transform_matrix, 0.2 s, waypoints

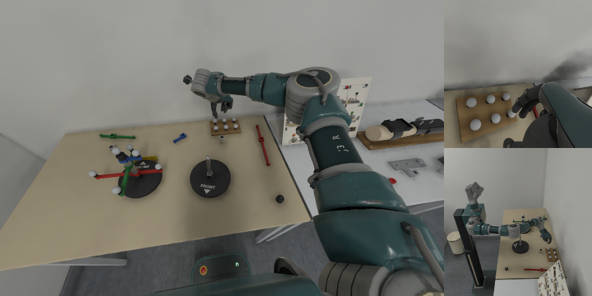R 695 -82 164, 0 0 -100, 70 -71 0, 40, tips 15 19 124, 24 75 125, 6 74 125, -10 41 66, -21 39 60. Base. Head -8 52. Camera 130 -13 627, 61 -8 -79, -14 -99 0
matrix: 0.713 0.701 0.002 0.695 0.701 -0.713 -0.003 -0.082 -0.001 0.004 -1.000 0.164; gripper: 0.040; thumb: 0.015 0.019 0.124; index: 0.024 0.075 0.125; middle: 0.006 0.074 0.125; ring: -0.010 0.041 0.066; little: -0.021 0.039 0.060
base: 0.000 0.000 0.000
head: -0.139 0.907

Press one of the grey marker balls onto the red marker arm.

matrix: 0.755 0.656 0.009 0.715 0.656 -0.755 -0.004 -0.132 0.004 0.009 -1.000 0.144; index: 0.024 0.074 0.125
head: -0.138 0.907
